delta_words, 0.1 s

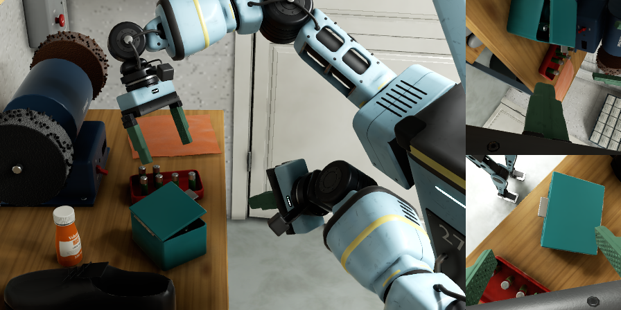R -115 582 1042, 35 87 -34, -55 -10 -83, 110. L 53 608 902, -59 52 62, -33 -85 41, 0. Camera 758, 1 50 87, 100 -2 0

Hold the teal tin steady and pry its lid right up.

R left 36 down 37 near 2 tipnear 1 cw 10 tipright 5 L left 20 down 29 away 25 tipaway 8 ccw 2 tipleft 6 open 1
